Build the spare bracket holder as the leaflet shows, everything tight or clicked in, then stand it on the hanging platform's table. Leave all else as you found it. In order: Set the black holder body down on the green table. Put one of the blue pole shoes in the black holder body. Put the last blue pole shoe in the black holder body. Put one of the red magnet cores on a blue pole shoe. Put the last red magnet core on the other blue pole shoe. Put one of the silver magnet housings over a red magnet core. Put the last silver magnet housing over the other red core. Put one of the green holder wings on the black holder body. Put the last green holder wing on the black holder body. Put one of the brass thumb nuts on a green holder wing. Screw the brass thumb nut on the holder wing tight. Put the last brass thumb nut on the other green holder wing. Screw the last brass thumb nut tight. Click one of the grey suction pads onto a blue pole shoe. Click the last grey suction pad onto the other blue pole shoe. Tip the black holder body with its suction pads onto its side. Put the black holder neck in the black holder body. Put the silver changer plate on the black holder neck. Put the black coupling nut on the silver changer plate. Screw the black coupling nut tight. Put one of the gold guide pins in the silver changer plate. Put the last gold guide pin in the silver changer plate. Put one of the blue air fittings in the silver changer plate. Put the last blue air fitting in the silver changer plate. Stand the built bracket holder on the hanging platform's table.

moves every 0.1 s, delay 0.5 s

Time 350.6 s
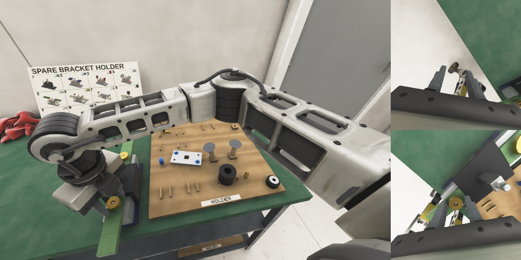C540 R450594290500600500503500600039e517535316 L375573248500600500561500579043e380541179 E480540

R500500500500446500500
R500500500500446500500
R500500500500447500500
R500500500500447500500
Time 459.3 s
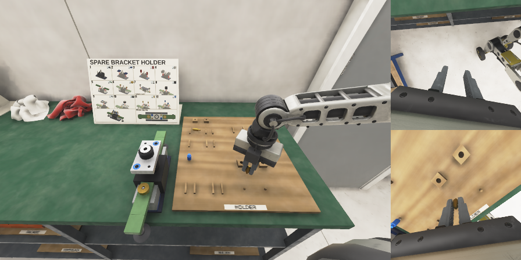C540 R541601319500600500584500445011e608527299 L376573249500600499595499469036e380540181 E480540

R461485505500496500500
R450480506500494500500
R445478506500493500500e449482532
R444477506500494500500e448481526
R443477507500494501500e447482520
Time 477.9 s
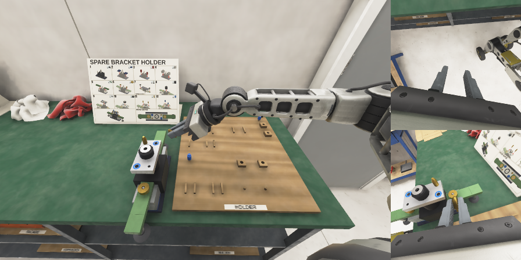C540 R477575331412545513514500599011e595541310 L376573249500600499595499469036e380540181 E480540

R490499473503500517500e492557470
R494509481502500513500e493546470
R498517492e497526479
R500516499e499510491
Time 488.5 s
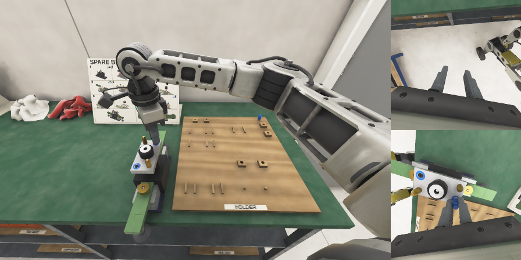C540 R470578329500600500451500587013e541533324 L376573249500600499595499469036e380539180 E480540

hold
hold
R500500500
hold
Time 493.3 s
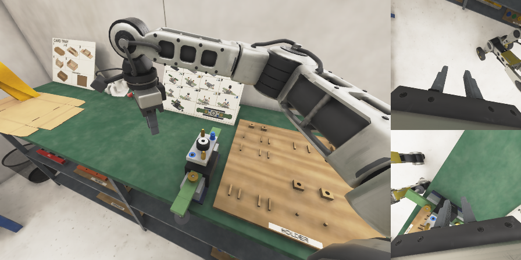C540 R474568330500600500455500589029e546527324 L376572249501600499595499469036e380539181 E480540

R561500511500520499500
R561499510500520499500
R561500510500520500500
R561501511499521500500
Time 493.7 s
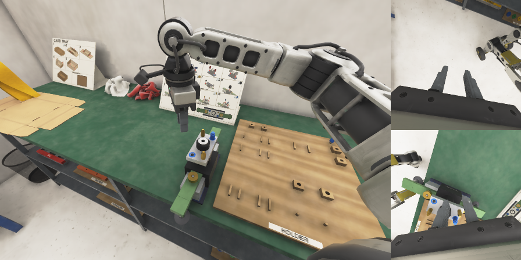C540 R497568334500600501480499598029e570528322 L376572249501600499595499469036e380539181 E480540

R561503511499521499500
R560505511500520499500
R560508511500520500500
R560511511500519500500
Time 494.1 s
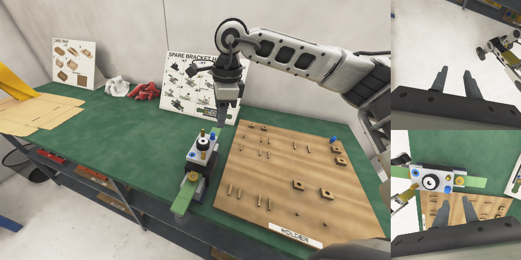C540 R524567339500600501511499599029e593530312 L376572249501600499595499469036e380539181 E480540

R559514511500519499500
R558517511500519499500
R558518511500519500500
R558519510500519500500
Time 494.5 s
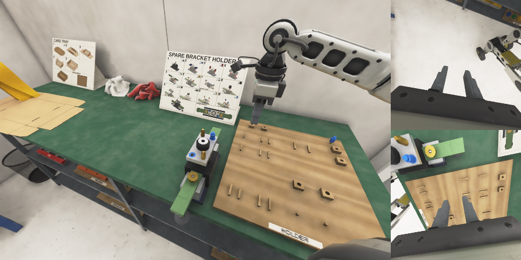C540 R551569344500600500541500591029e608531299 L376572249501600499595499469036e380539181 E480540

R558520510500519499500
R558520510501519499500
R557520510501519499500
R557520510500519500500
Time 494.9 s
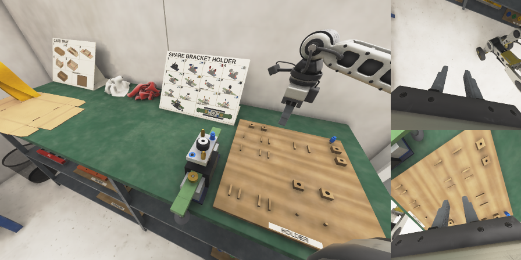C540 R581577350499600500569501573029e616532288 L376572249500600499595499469036e380539181 E480540

R557520511500519500500
R555520511501518499500
R551519510501517499500e490504518
R540514508500513499500e488504519
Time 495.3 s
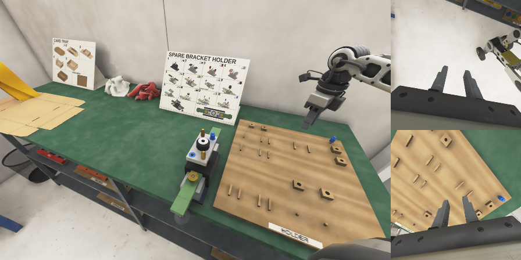C540 R607586354500600500587500549029e618533283 L376572249500600499595499469036e380539181 E480540

R526509507500509500500e488502518
R511504504e492502511
R503500503501501499500
R500500501
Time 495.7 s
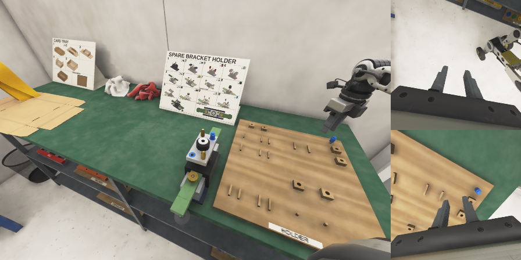C540 R628594358500600500597500526029e615535289 L376572249500600499595499469036e380539181 E480540

hold
R499501500
R499507499
R500513498
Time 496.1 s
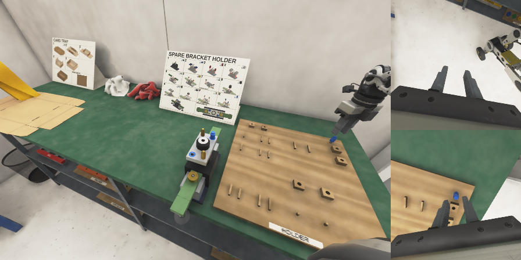C540 R638597360500600500599500515029e612536294 L376572249500600499595499469036e380539181 E480540

R500517499
R500517500
R500516500
R500513500
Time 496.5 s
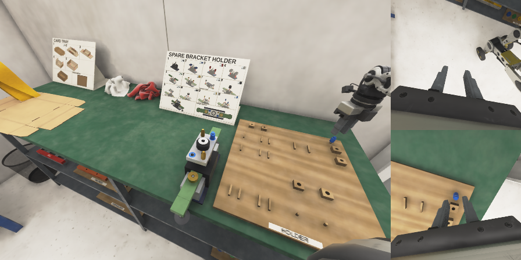C540 R638598360500600500599500515029e612536293 L376572249500600499595499469036e380539181 E480540

R499507500
R500502500
hold
hold
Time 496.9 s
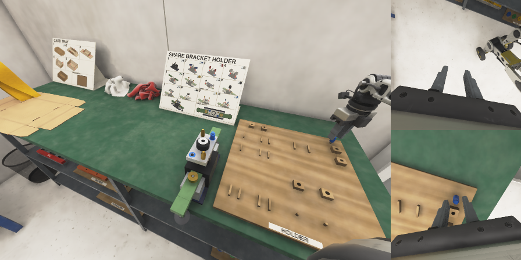C540 R638605360500600500599500515029e611538294 L376572249500600499595499469036e380539181 E480540

R500500500500500500471
hold
hold
R500500500
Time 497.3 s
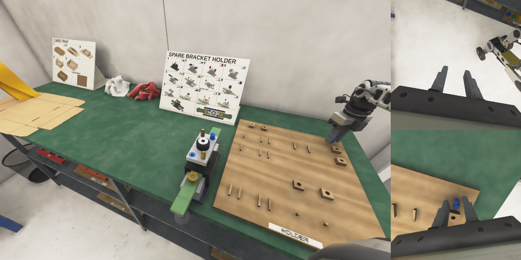C540 R638607360500600500599500515029e611539294 L376572249500600499595499469036e380539181 E480540

R500499500
R500492500
R500485500
R499483500
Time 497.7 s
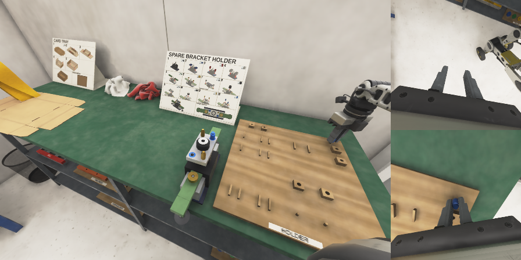C540 R638607360500600500599500515013e611539294 L376572249500600499595499469036e380539181 E480540

R499485500
R500491500
hold
hold
hold
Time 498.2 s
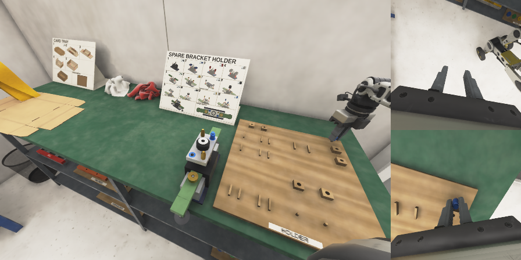C540 R638603360500600500599500515013e612537293 L376572249500600499595499469036e380539181 E480540

B500500499
B500500490
B500500474
R502500499 L501500501 B500500458
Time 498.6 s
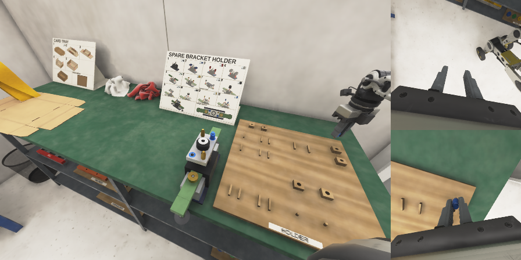C540 R638600360500600500599500515013e612536293 L376572249500600499595499469036e380539181 E480540

B500500446
R501500499 L500500501 B500500439
B500500438
B500500443
B500500454
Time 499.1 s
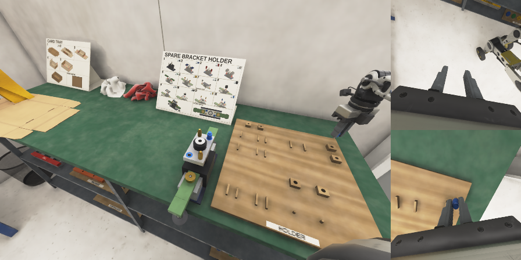C540 R638600360500600500599500515013e614536291 L376572249500600499595499469036e379539183 E480540

B500500469
R499500501 L500500499 B500500486
R498500501 L500500498
hold
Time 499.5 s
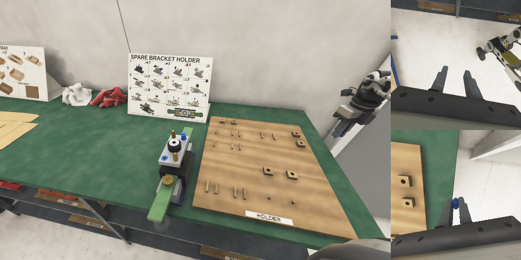C540 R639600360500600500599500515013e612536293 L376572249500600499595499469036e379539181 E480540

hold
hold
R489498497500496500500
R476495494500491500500
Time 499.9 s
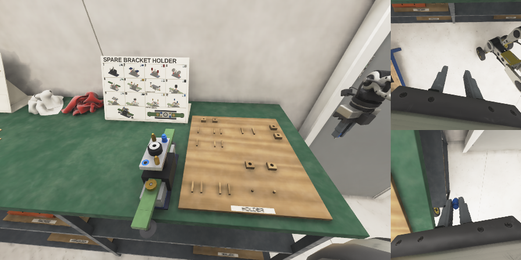C540 R638600360500600500599500515013e612536293 L377572249500600499595499469036e380539181 E480540

R463492490500487500500
R452490486500483501500
R446488484499481501500
R444488484499480501500
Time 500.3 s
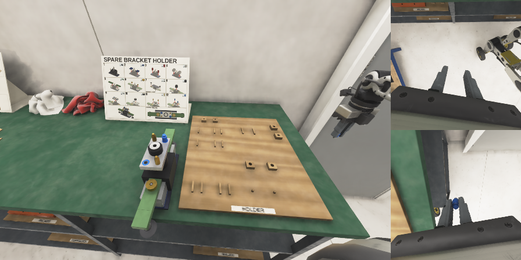C540 R638600360500600500599500516013e613536291 L377572249500600499595499469036e380539181 E480540

R444488485500480501500
R444489485500480501500
R443488485499479500500
R443488484499479500500
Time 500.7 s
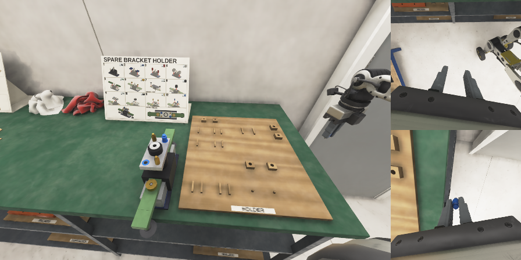C540 R620596355501600501593499537013e619533282 L377572249500600499595499469036e380539181 E480540

R443488485499480501500
R443489485499480501500
R443489485499479500500
R443488485500479500500e486500525 Le500500499
